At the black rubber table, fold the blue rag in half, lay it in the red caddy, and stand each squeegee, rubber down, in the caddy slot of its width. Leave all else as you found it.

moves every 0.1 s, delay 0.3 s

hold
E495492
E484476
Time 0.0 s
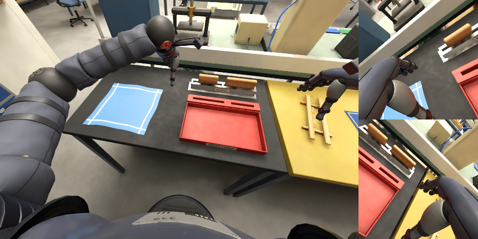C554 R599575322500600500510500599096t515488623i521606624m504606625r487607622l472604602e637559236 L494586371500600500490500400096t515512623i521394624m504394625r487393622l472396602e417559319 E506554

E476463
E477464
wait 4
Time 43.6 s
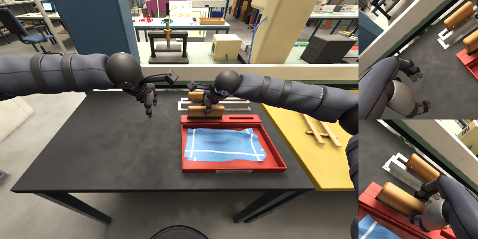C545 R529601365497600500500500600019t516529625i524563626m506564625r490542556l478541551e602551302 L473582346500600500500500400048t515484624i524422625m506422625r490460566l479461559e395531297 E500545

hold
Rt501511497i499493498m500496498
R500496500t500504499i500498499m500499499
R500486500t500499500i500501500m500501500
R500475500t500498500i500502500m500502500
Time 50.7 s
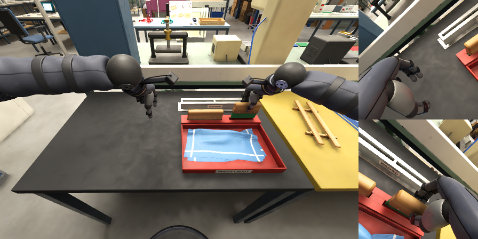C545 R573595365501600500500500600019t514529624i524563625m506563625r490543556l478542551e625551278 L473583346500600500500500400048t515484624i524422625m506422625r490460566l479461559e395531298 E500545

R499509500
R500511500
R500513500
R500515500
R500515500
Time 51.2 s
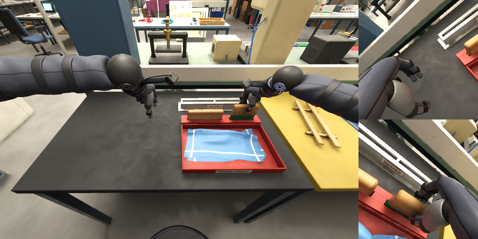C545 R572598365500600499497501600019t514529624i524563625m506563625r489543556l478542551e624552279 L473583346500600500500500400048t515484624i524422625m506422625r490460566l479461559e395531298 E500545

R500510499
hold
hold
R500498500t500510498i500496499m500494498
R500496500t500503499i500499499m500498499
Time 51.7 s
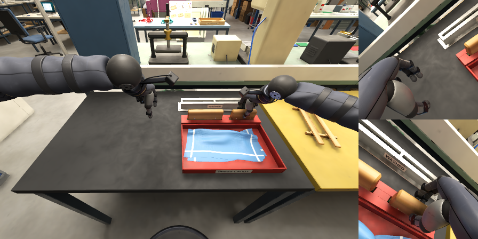C545 R572605365500600499497501600019t514529624i524563625m506563625r489543556l478542551e624554279 L473583346500600500500500400048t515484624i524422625m506422625r490460566l479461559e395531298 E500545

R500487500t500499500i500501500m500501500
R499477500t500498500i500502500m500502500
R499470499t500497500i500503500m500504500
R500468497t500500499i500501500m500501500
R500466493t500496500i500505500m500506500r500499502l500499502
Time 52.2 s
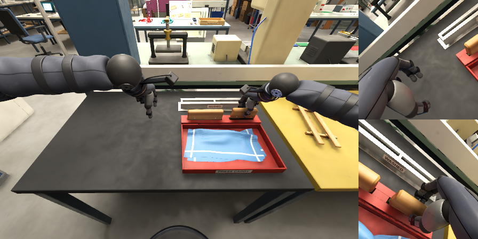C545 R572601365500600499497501600022t514527624i524564625m506564625r489543556l478542551e624554278 L473583346500600500500500400048t515484624i524422625m506422625r490460566l479461559e395531297 E500545

R500464489t500488500i500513500m500513500r500499504l500499503
R500463484t501480500i500521500m500521500r501497505l501498505
R500464481t501475500i500525500m500524500r500499506l501499503
R500471483t501476500i500523501m500526500r500500504e504488491
R500479488r500500504l500500502
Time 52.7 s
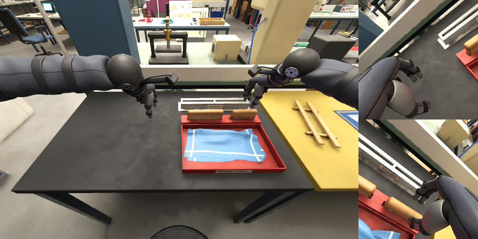C545 R572584362500600499497501600041t514519624i524574625m506575625r490542559l478541553e625548277 L473583346500600500500500400048t515484624i524422625m506422625r490460566l479461559e395531298 E500545

R500489494t500491499r500500502
R500497498i500503499r500500502
Rl500500501
Rr500500501
Rl501500501
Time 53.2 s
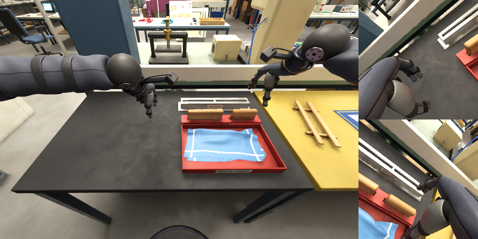C545 R572572355500600499497501600096t515490624i524601626m506604625r490540565l478540557e627543274 L473583346500600500500500400048t515484624i524422625m506422625r490460566l479461559e395531298 E500545

hold
hold
Rl500499501
hold
hold
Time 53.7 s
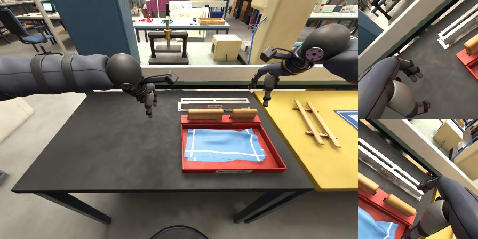C545 R572572355500600499497501600096t515489624i524602626m506604625r490540566l479540559e627543274 L473583346500600500500500400048t515484624i524422625m506422625r490460566l479461559e395531298 E500545

hold
hold
hold
hold
hold
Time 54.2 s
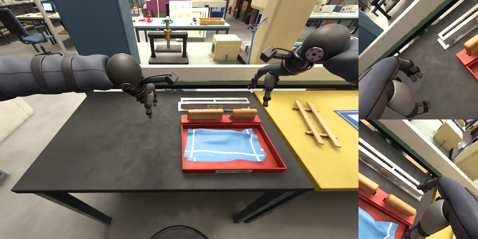C545 R572572355500600499497501600096t515489624i524602626m506604625r490540566l479540559e627543274 L473583346500600500500500400048t515484624i524422625m506422625r490460566l479461559e395531298 E500545

done
